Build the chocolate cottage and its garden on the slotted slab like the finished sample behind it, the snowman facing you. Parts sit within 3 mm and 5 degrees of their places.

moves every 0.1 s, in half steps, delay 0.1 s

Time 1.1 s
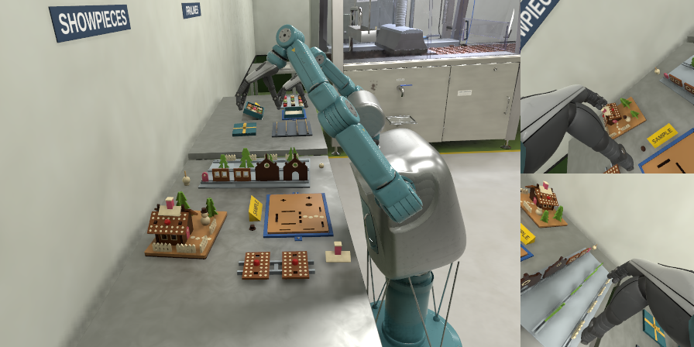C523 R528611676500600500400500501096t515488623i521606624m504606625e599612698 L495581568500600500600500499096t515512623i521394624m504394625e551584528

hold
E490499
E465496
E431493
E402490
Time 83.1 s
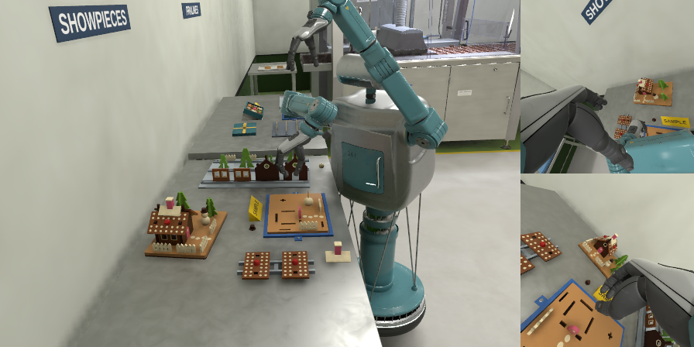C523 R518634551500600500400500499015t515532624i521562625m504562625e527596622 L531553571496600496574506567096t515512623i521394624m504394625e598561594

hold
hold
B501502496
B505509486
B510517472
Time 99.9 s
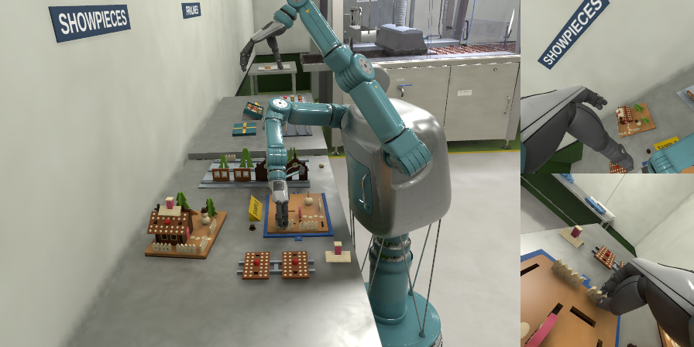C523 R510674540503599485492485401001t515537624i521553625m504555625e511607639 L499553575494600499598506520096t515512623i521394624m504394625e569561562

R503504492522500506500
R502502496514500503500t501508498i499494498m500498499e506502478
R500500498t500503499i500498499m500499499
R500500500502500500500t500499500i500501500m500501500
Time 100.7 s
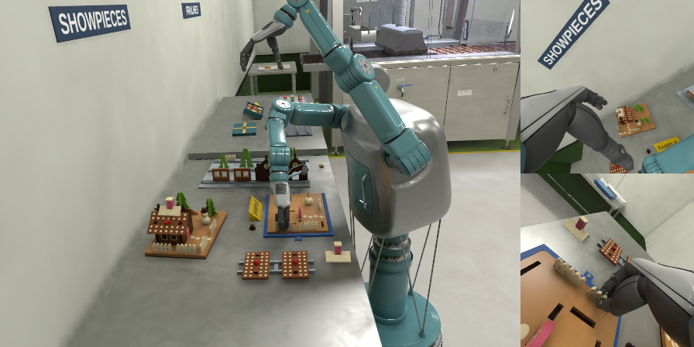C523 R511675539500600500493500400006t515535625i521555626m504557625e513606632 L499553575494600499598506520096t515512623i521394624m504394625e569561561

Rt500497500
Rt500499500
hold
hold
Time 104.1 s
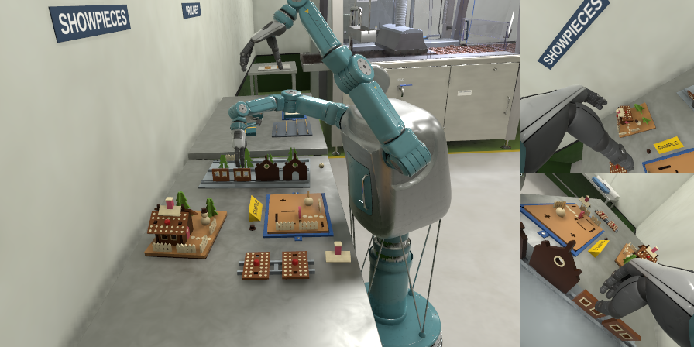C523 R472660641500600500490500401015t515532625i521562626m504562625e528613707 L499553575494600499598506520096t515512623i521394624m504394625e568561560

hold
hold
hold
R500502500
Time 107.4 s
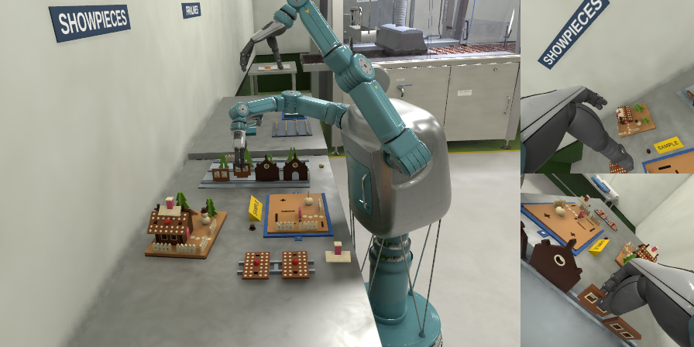C523 R471660641500600500489500401003t515537624i521555626m504556625e528613707 L499553575494600499598506520096t515512623i521394624m504394625e569561561

R502500498
R505498494
R512498483496500498500
R519496470494498497500
R533498449492498497500e496494496
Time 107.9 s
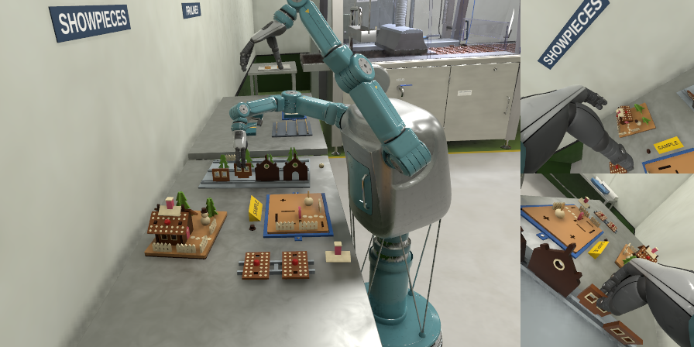C523 R474660637501600498490498401003t515537624i521555626m504556625e528614707 L499553575494600499598506520096t515512623i521394624m504394625e569561561

R545498430488498497500e495494493
R554500419486498495500e493498491
R556502413485496493500e489504489
R559504409485496493500e484504482
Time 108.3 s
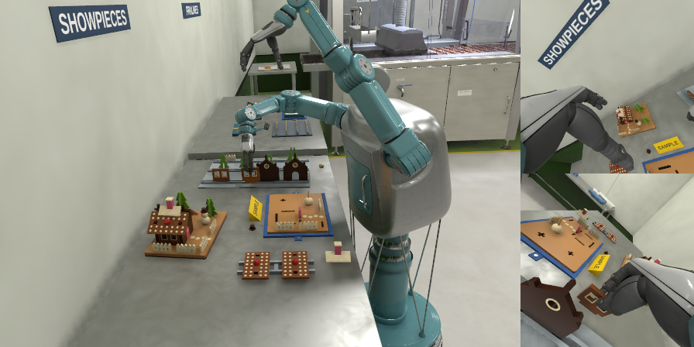C523 R484660621504599489491490401003t515537624i521555626m504556625e526613705 L499553575494600499598506520096t515512623i521394624m504394625e568561561

R559502409484496495500e482504478 Le502500502
R559502409484498495500e480502474
R559502409484498495500e477502468
R559504409484496495500e473502461
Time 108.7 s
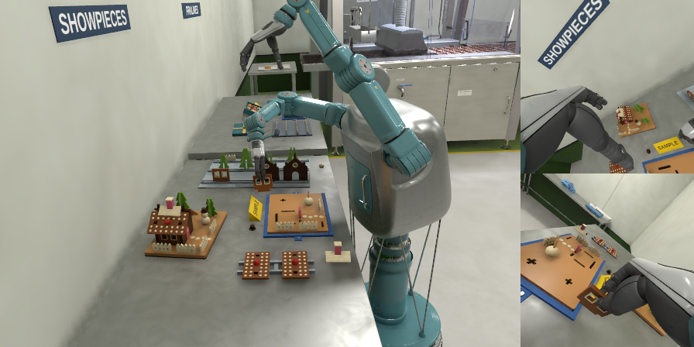C523 R495660604508598480493481402003t515537624i521555626m504556625e523613701 L499553575494600499598506520096t515512623i521394624m504394625e569561561

R559504409484496495500e474500457
R556504413484496495500e474498453 Le500500500
R554504419484498495500
R544508432488498495500
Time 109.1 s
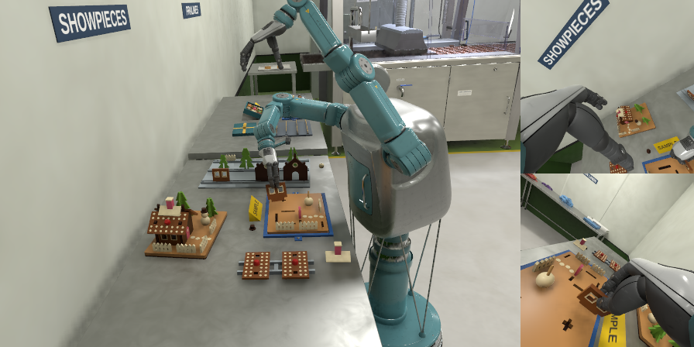C523 R507661585512595470494471405003t515537624i521555626m504556625e517613692 L499553575494600499598506520096t515512623i521394624m504394625e569561562

R535510447490498497500
R521510468
R509508485496500500500
R503506494
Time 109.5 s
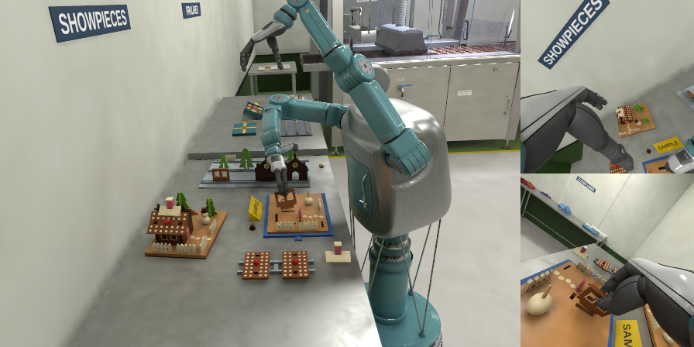C523 R513663575514593465495466406003t515537624i521555626m504556625e514613684 L499553575494600499598506520096t515512623i521394624m504394625e569561561

hold
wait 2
R500502502
R500504504498500498500
R499506506t501512496i499490496
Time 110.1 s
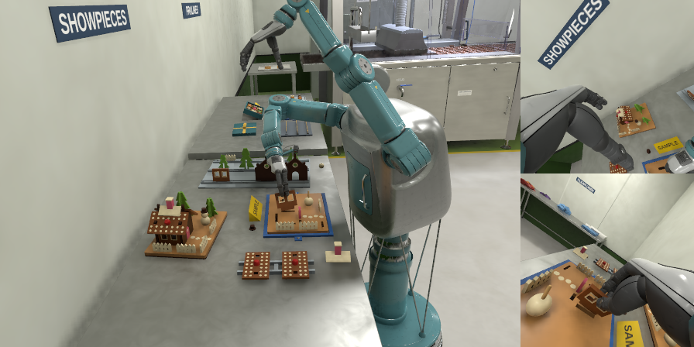C523 R513664574515592465495465406003t515537624i521555626m504556625e514614684 L499553575494600499598506520096t515512623i521394624m504394625e569561561

R499506506
R499504506
R500504504502500500500
R500504500506500501500
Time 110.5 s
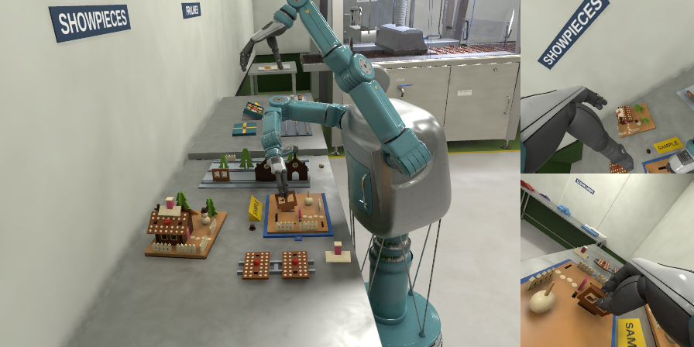C523 R513665576515592464494464407003t515537624i521555626m504556625e514615685 L499553575494600499598506520096t515512623i521394624m504394625e569561561

R499502494512500501500
R501500488516500503500e493458467
R503502486518502506500e496446459 Le500500500
R507502487517504510500e500434456
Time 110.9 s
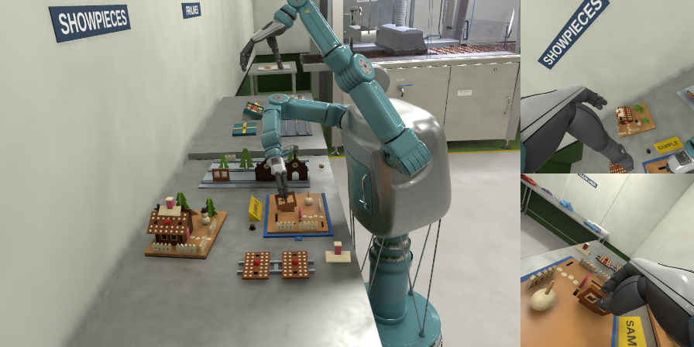C523 R513665575515594471495471404003t515537624i521555626m504556625e513611681 L499553575494600499598506520096t515512623i521394624m504394625e568561561

R509502489517504514500e506426452
R509502491515502513500e508436457
R507502493509502509500e509456469
R504500496506500505500
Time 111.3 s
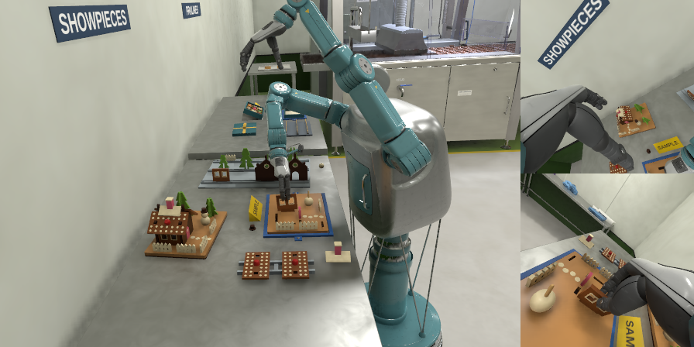C523 R514666573506598482494482402003t515537624i521555626m504556625e514597672 L499553575494600499598506520096t515512623i521394624m504394625e569561561

R500500500502500502500
hold
R500500500
hold
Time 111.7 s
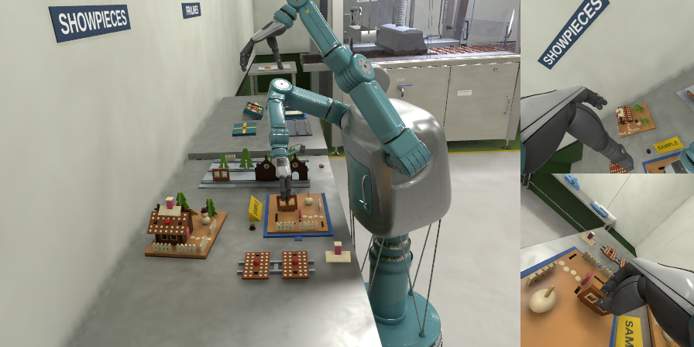C523 R515666572504599484494484401003t515537624i521555626m504556625e514594670 L499553575494600499598506520096t515512623i521394624m504394625e569561561

hold
R500500498502500500500
R502502496508500503500
R503502492512500505500
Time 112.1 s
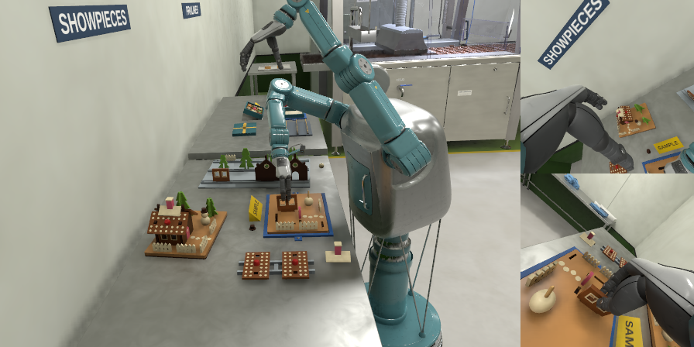C523 R515666572504599485494485401003t515537624i521555626m504556625e514593669 L499553575494600499598506520096t515512623i521394624m504394625e569561561

R503504490514500505500
R503504490514500503500
R503504492512500503500
R501502494510500503500
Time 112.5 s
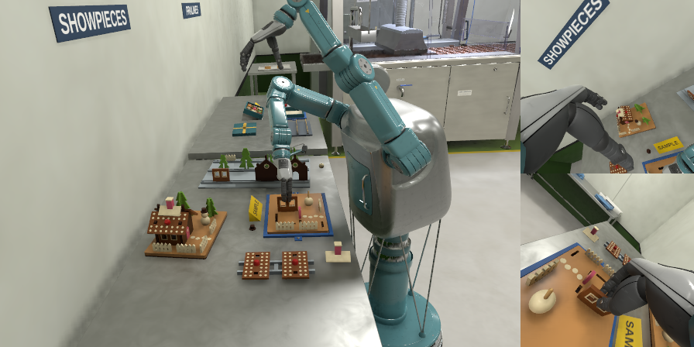C523 R515667571501600495495495400003t515537624i521555626m504556625e515590663 L499553575494600499598506520096t515512623i521394624m504394625e569561561

R500502496t501506498i500496498m500498499
Rt499500500i500500501m500499500
Rt500499500i500501500m500501500
Rt500499500i500501500m500502500
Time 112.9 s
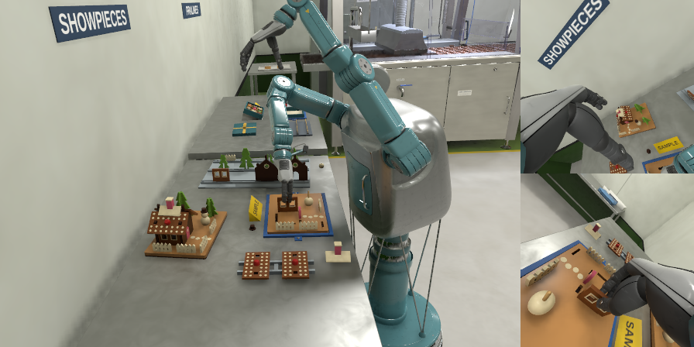C523 R515667570500600498495498400004t515536624i521555626m504556625e515590661 L499553575494600499598506520096t515512623i521394624m504394625e569561561

Rt500498500i500502499m500503500
Rt500498500i500503500m500503500
Rt501495500i500507500m500504500
Rt501497500i500505500
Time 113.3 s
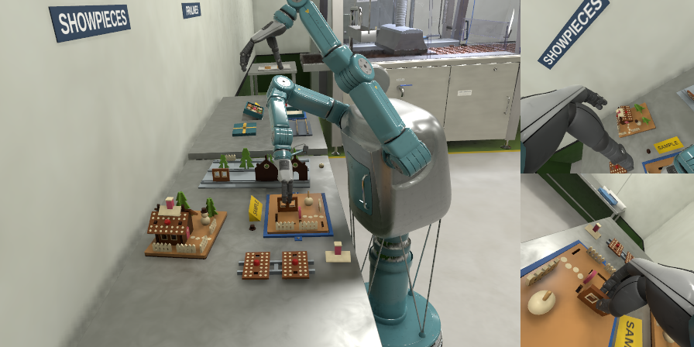C523 R515667570500600498495498400009t514534625i521558626m504559625e515590661 L499553575494600499598506520096t515512623i521394624m504394625e569561561

hold
hold
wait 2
R500498500
R500492500
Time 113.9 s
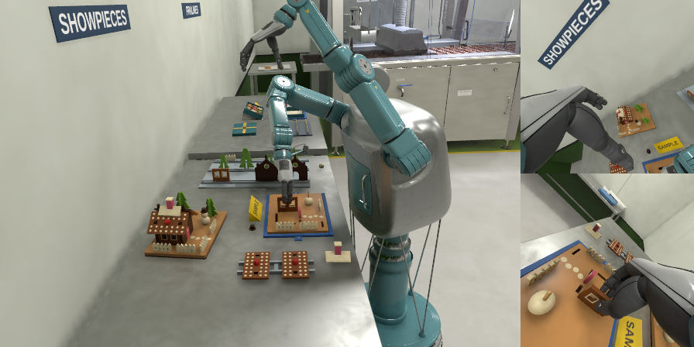C523 R515667570500600498495498400016t515531625i521562626m504562625e515590661 L499553575494600499598506520096t515512623i521394624m504394625e569561561

R500480502
R495468506
R487458515
R475456528e506496539
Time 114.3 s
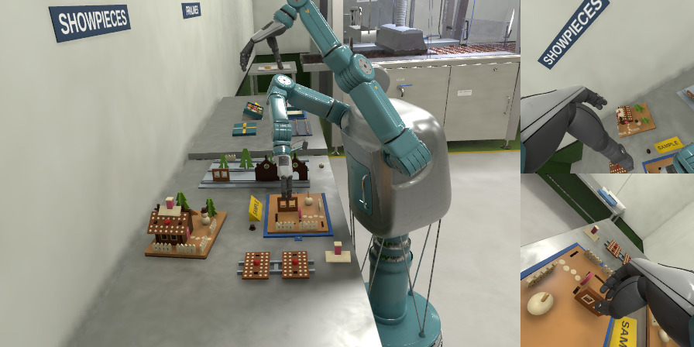C523 R515662571500600498495498400016t515531625i521562626m504562625e515589663 L499553575494600499598506520096t515512623i521394624m504394625e569561561

R457468548502502500500 Le500500502
R440480565
R429494576
R424500581
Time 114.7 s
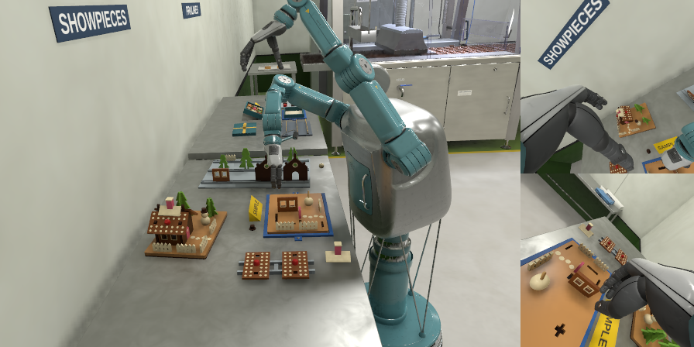C523 R505656582500600498494498400016t515531625i521562626m504562625e516591674 L499553575494600499598506520096t515512623i521394624m504394625e569561561

R422502583500502500500e508538563
R422502583e511532553
R420502583502502500500e510530543
R420504585e509530535
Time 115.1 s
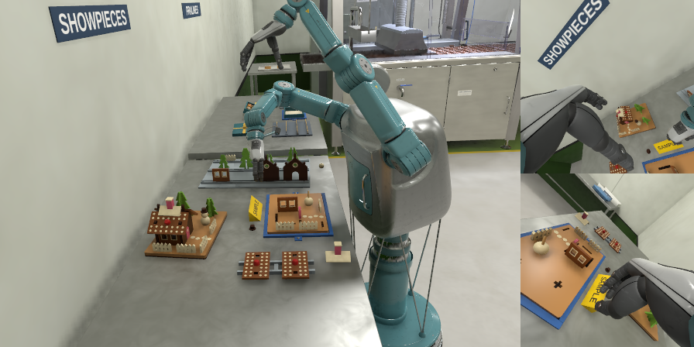C523 R489657599500600498493498400016t515531625i521562626m504562625e518600687 L499553575494600499598506520096t515512623i521394624m504394625e569561562

R422504585502502500500e507526529
R422502583e506522521
R422502583502502500500
R420502583
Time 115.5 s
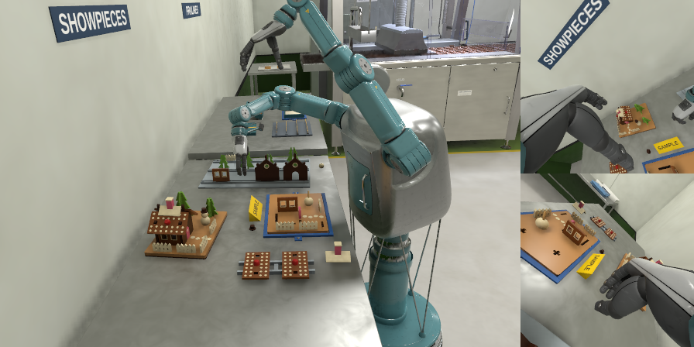C523 R473657617500600499492499400016t515531625i521562626m504562625e520605694 L499553575494600499598506520096t515512623i521394624m504394625e568561561

R422504583502502500500
R424504581
R431506574502502500500e486510477
R440506565e485506470
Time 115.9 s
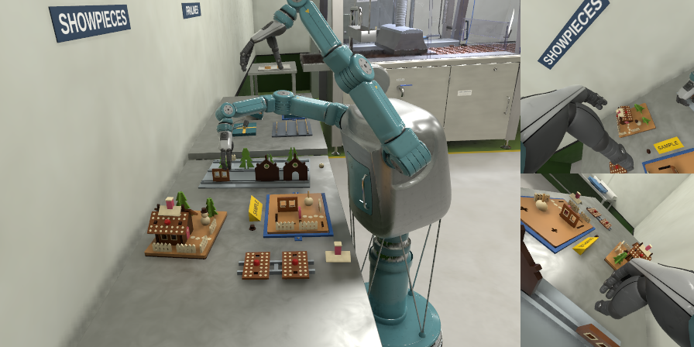C523 R457658634501600499491499400016t515531625i521562626m504562625e518610693 L499553575494600499598506520096t515512623i521394624m504394625e569561561

R456508546
R473510528
R487508513
hold
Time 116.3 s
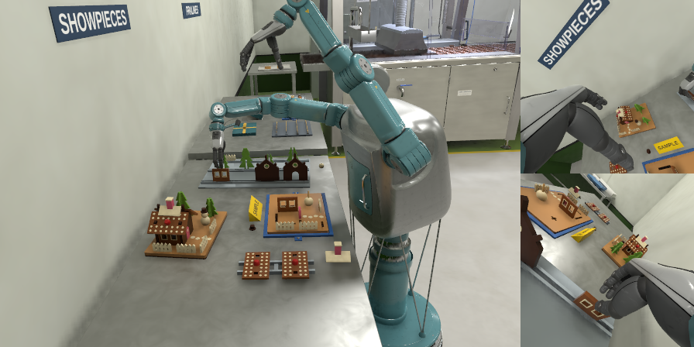C523 R449660643501600499490500400016t515531625i521562626m504562625e515612688 L499553575494600499598506520096t515512623i521394624m504394625e569561561

hold
R500500500
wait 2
R500502500
R500504500500502500500
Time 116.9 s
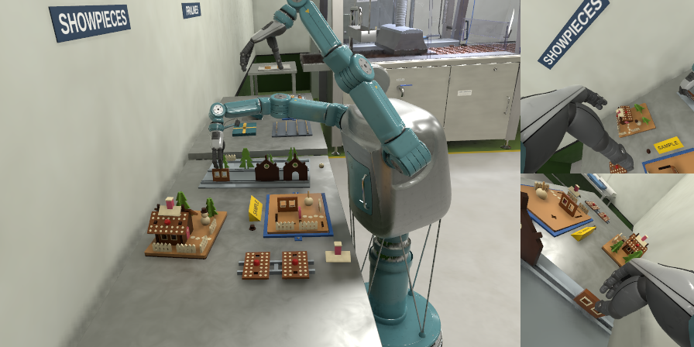C523 R449660643500600500490500401016t515531625i521562626m504562625e515612687 L499553575494600499598506520096t515512623i521394624m504394625e569561561

R500512500
R502520500
R502524500
R500526500
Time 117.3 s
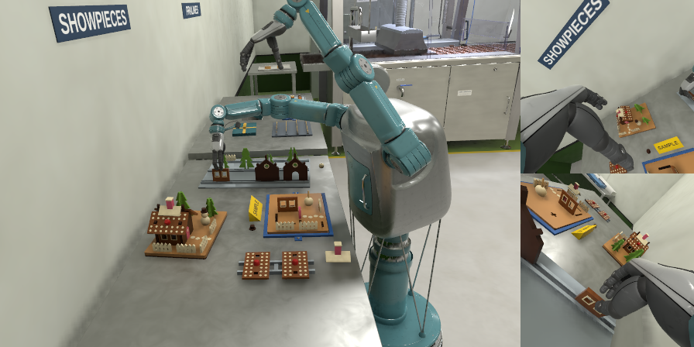C523 R449663643500600500489500401016t515531625i521562626m504562625e515613688 L499553575494600499598506520096t515512623i521394624m504394625e569561561

R500518500
R500508500
R500502500
hold
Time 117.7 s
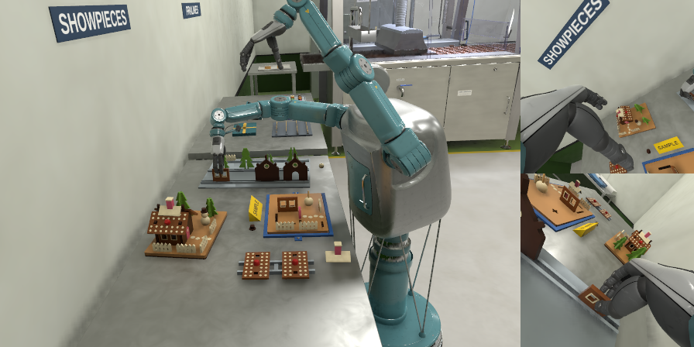C523 R449666643500600500489500401016t515531625i521562626m504562625e515615688 L499553575494600499598506520096t515512623i521394624m504394625e569561561

Rt500507500i500494500m500495500
hold
Ri500493500m500495500
Rt500506499i500493499m500495500
Rt500501499i500498499m500497500
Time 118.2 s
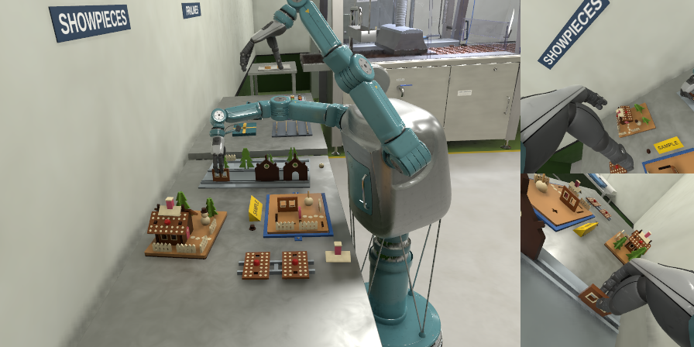C523 R449666643500600500489500401006t515536625i521557626m504558625e515615688 L499553575494600499598506520096t515512623i521394624m504394625e569561561

Rt500506498i500496498m501499499
Rt501511496i499494497m501499498
Rt501515495i499492497m501498498
Rm500497498
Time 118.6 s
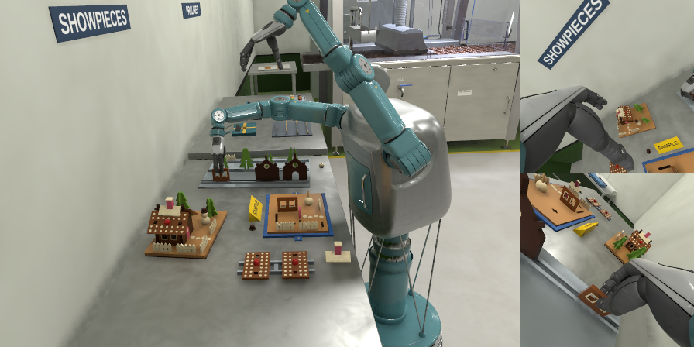C523 R449666643500600500489500401004t515537624i521556625m504557625e515615688 L499553575494600499598506520096t515512623i521394624m504394625e569561561

R500498500t501512496
R500490500
R500482500t502512496m500496499
R500476500
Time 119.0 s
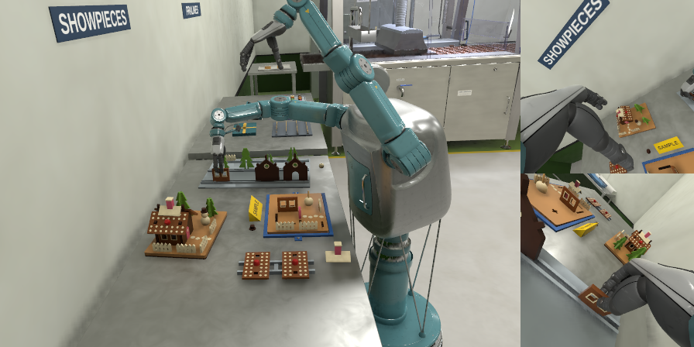C523 R449665643501600500489500401003t515538624i521556625m504557625e515615688 L499553575494600499598506520096t515512623i521394624m504394625e569561561

R500474500
R500478500
R500488500
R500496500
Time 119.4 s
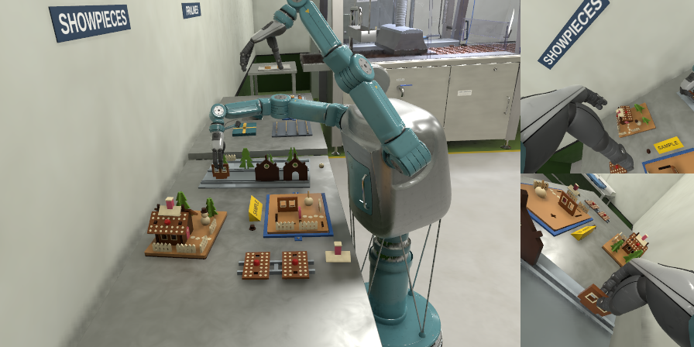C523 R449661643500600500489500401003t515538624i521556625m504557625e515613688 L499553575494600499598506520096t515512623i521394624m504394625e569561561

hold
hold
R500498498
R503498494
R514494483
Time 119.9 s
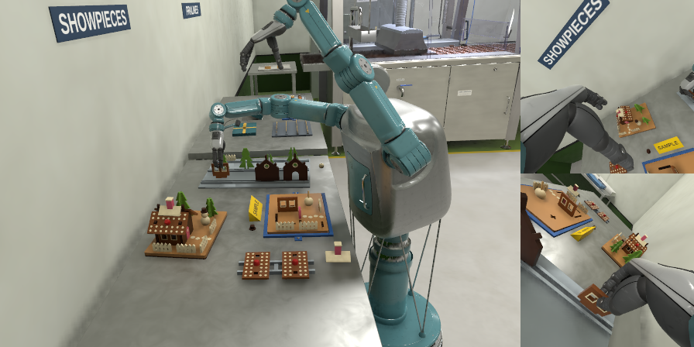C523 R449660643501600500489500401003t515538624i521556625m504557625e515613688 L499553575494600499598506520096t515512623i521394624m504394625e569561561

R525490468496498500500e509488515
R539486447494498499500e510486519 Le500500498
R551486430492498497500e510488517
R560488417490498497500e509490515
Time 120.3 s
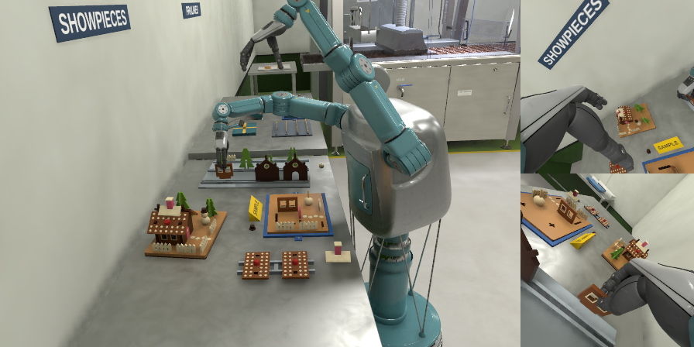C523 R455658635501600497490497401003t515538624i521556625m504557625e517611690 L499553575494600499598506520096t515512623i521394624m504394625e569561562

R564486412488498497500e507490511
R567486408488498495500e502492502
R565486408488498495500e499492494 Le496502496
R565488408488498497500e495492489
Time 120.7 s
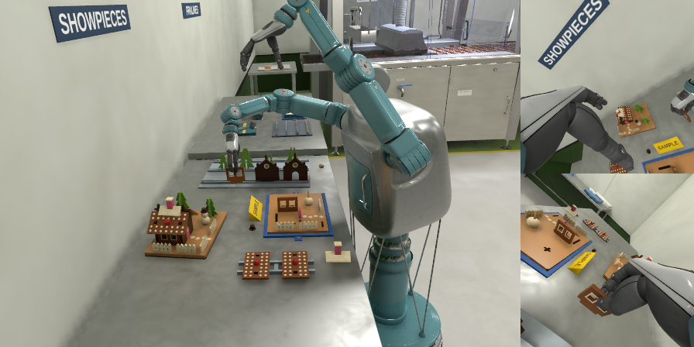C523 R468655616504599490491490401003t515538624i521556625m504557625e518609692 L499553575494600499598506520096t515512623i521394624m504394625e568561561

R567486410488496497500e494490483
R567486410488496497500e492488477
R565486408488498495500e489488471
R567488410488498495500e487486467
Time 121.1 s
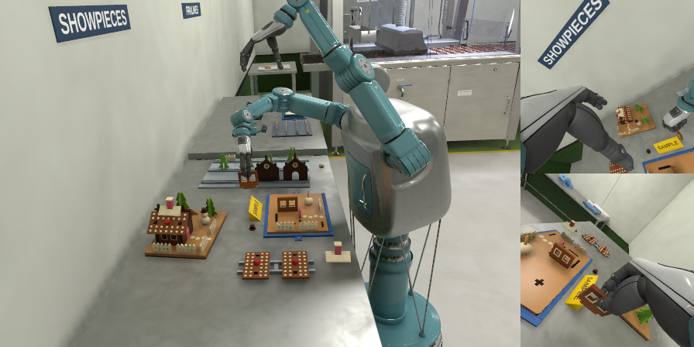C523 R482652596506598483493483402003t515538624i521556625m504557625e517606689 L499553575494600499598506520096t515512623i521394624m504394625e569561561

R567488410488498497500e488484461 Le498500498
R565488410488498497500e488482455
R565486408488498497500e487480449
R567488410488496497500e489480443
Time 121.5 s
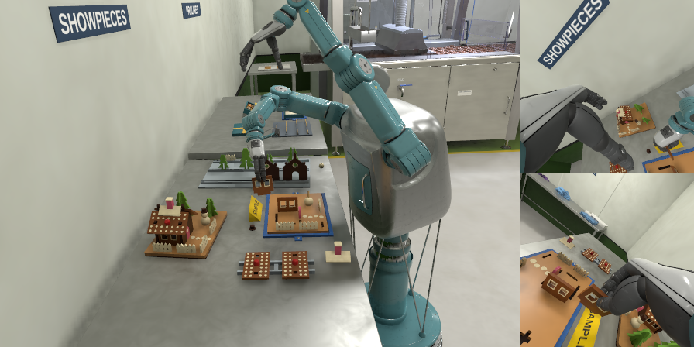C523 R495650577509596475494476403003t515538624i521556625m504557625e514603681 L499553575494600499598506520096t515512623i521394624m504394625e569561561

R564490412488496497500e492478439
R558498419490498495500
R551510428490498497500
R537530449
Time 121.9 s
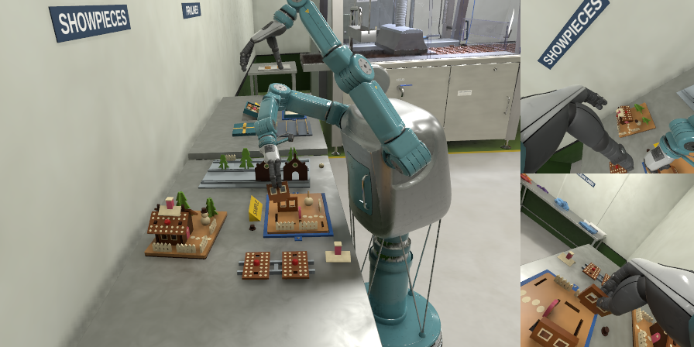C523 R509649557512594468495468405003t515538624i521556625m504557625e512598665 L499553575494600499598506520096t515512623i521394624m504394625e568561561

R523550470496500500500
R511558485
R505556494
R500544500
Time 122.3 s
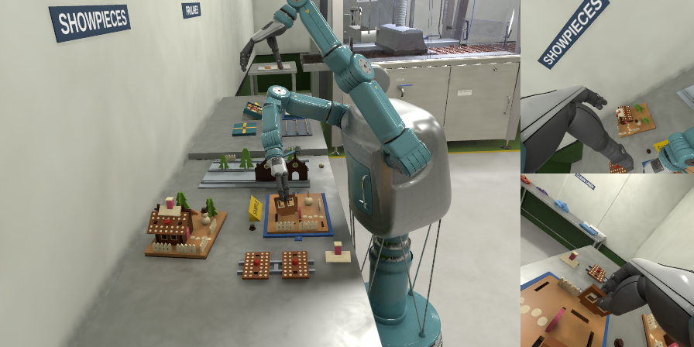C523 R513658552512593466495467406003t515538624i521556625m504557625e511599660 L499553575494600499598506520096t515512623i521394624m504394625e568561561

R498528502
R498514500m500495497
R500504500
R500500500
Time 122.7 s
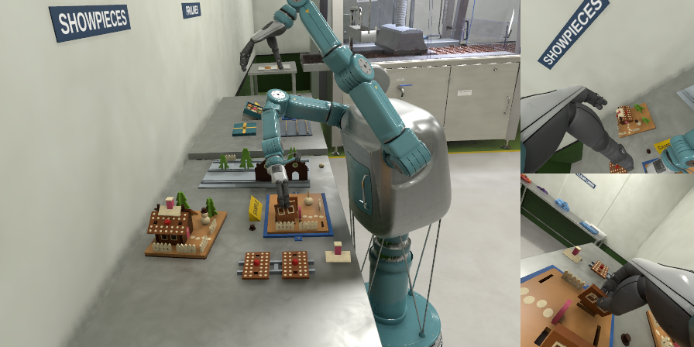C523 R512664552512593466495466406003t515538624i521556625m504556625e510603659 L499553575494600499598506520096t515512623i521394624m504394625e568561561

hold
hold
R500500502498498498500
R500502502498496498500
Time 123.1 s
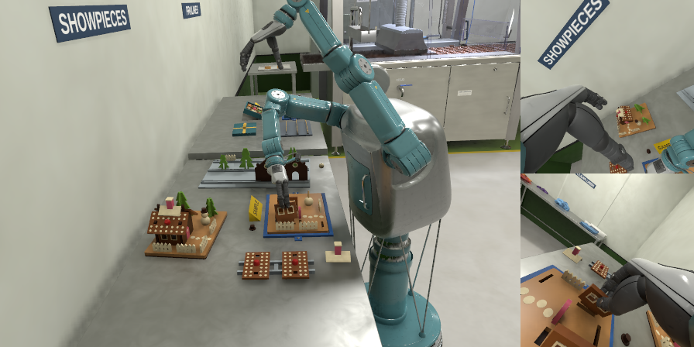C523 R513664553512593466495466406003t515538624i521556625m504556624e510603659 L499553575494600499598506520096t515512623i521394624m504394625e568561561

R499504506
R499504506500498500500
R501506506
R500506504m501497498
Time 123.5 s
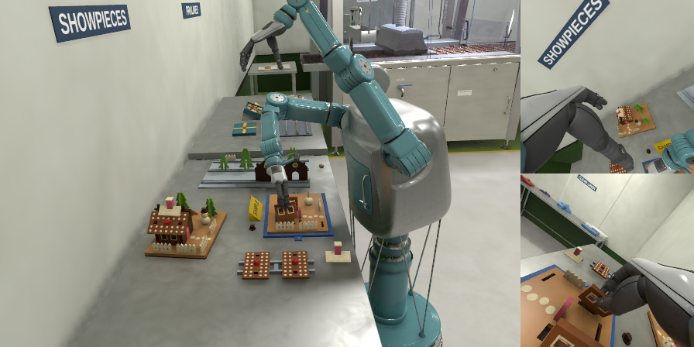C523 R513665554514593466497466406003t515538624i521556625m504556624e509606661 L499553575494600499598506520096t515512623i521394624m504394625e568561561

R498504498506500501500e503484490
R499502492512500501500
R503500488518500502500
R503500488518502506500
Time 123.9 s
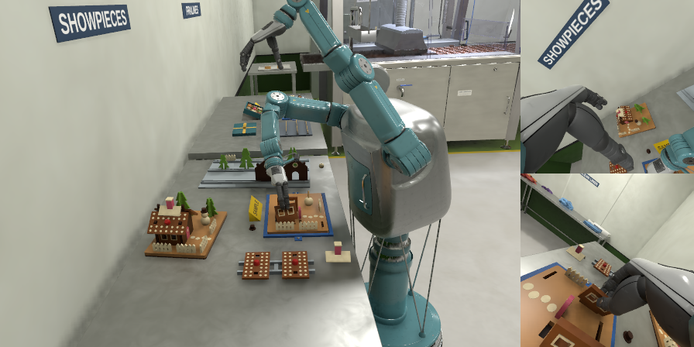C523 R513665553513595473497473404003t515538624i521556625m505557624e510603657 L499553575494600499598506520096t515512623i521394624m504394625e569561561

R507502487517502512500
R509502487517504514500
R509502491513504513500
R507502495509502511500
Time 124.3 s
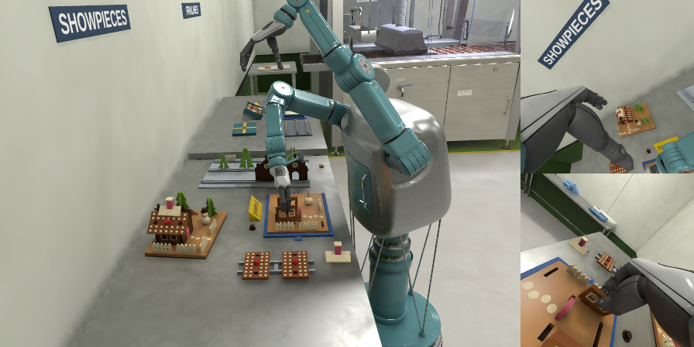C523 R514666551505598483496483401003t515538624i521556625m505557624e515590646 L499553575494600499598506520096t515512623i521394624m504394625e569561561

hold
hold
hold
hold
R500500498502500500500
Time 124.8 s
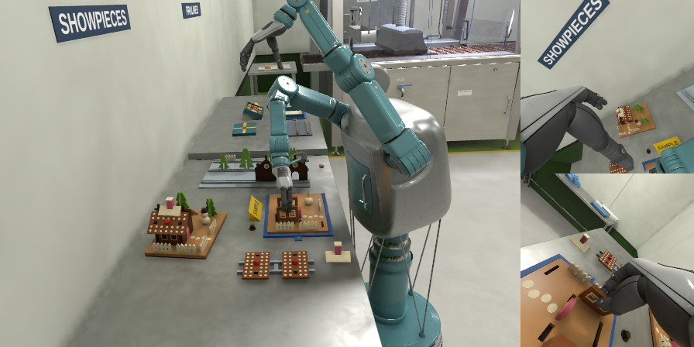C523 R514666551502599485497485401003t515538624i521556625m505557624e517588644 L499553575494600499598506520096t515512623i521394624m504394625e569561561

R500502496504500500500
R501502494508500501500
R503504492512500503500
R503504490514500503500
